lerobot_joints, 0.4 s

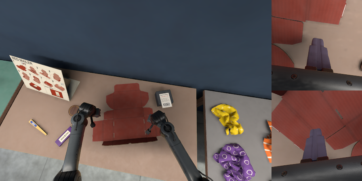R joints -11 6 -23 92 -8 -79 56, 322 -125 88, 0 0 -100, 42 91 0, 0. L joints -6 5 6 82 -22 -76 21, 375 292 68, 0 0 -100, -8 100 0, 0. Torso joints 668. Base. Head 0 69. Camera 216 0 996, 36 0 -93, 0 -100 0
{"right_j1.pos": -10.7, "right_j2.pos": 6.5, "right_j3.pos": -23.0, "right_j4.pos": 91.8, "right_j5.pos": -7.7, "right_j6.pos": -79.2, "right_j7.pos": 56.3, "right_grip.pos": 0, "left_j1.pos": -5.7, "left_j2.pos": 5.1, "left_j3.pos": 5.6, "left_j4.pos": 81.8, "left_j5.pos": -22.4, "left_j6.pos": -75.8, "left_j7.pos": 20.9, "left_grip.pos": 0, "t1.pos": 668.5, "forward.pos": 0.0, "left.pos": 0.0, "turn_left.pos": 0.0, "pan.pos": 0.0, "tilt.pos": 68.8}

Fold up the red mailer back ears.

{"right_j1.pos": 4.8, "right_j2.pos": 7.2, "right_j3.pos": -20.2, "right_j4.pos": 69.7, "right_j5.pos": -24.7, "right_j6.pos": -69.9, "right_j7.pos": 39.4, "right_grip.pos": 0, "left_j1.pos": -2.8, "left_j2.pos": 6.6, "left_j3.pos": 1.3, "left_j4.pos": 73.2, "left_j5.pos": -18.9, "left_j6.pos": -69.7, "left_j7.pos": 21.2, "left_grip.pos": 0, "t1.pos": 668.8, "forward.pos": 0.1, "left.pos": -0.1, "turn_left.pos": 0.0, "pan.pos": 0.0, "tilt.pos": 68.8}
